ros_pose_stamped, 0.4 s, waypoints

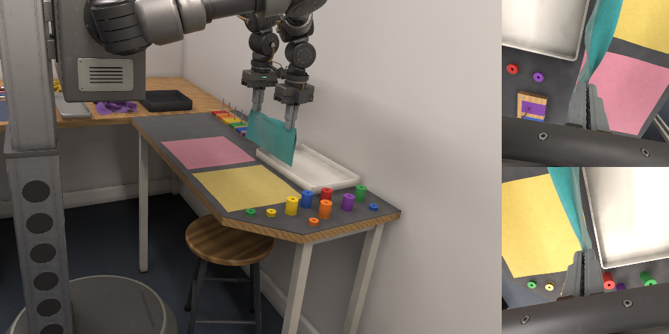R 570 -123 182, 0 0 -100, 99 11 0, 2. L 551 59 181, 0 0 -100, -99 -10 0, 2. Base. Camera -95 -1162 563, 43 81 -40, 90 -43 10
right_pose: {position: {x: 0.5704, y: -0.1233, z: 0.1817}, orientation: {x: -0.667, y: -0.745, z: -0.001, w: 0.002}}
right_gripper: {position: 0.0018}
left_pose: {position: {x: 0.5513, y: 0.0594, z: 0.1813}, orientation: {x: -0.743, y: 0.669, z: 0.000, w: 0.000}}
left_gripper: {position: 0.0018}
base: {forward: 0.0000, left: 0.0000, turn_left: 0.000}

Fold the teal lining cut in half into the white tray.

right_pose: {position: {x: 0.5702, y: -0.1210, z: 0.1822}, orientation: {x: -0.669, y: -0.743, z: 0.000, w: 0.001}}
right_gripper: {position: 0.0000}
left_pose: {position: {x: 0.5507, y: 0.0618, z: 0.1817}, orientation: {x: -0.741, y: 0.671, z: -0.001, w: 0.000}}
left_gripper: {position: 0.0000}
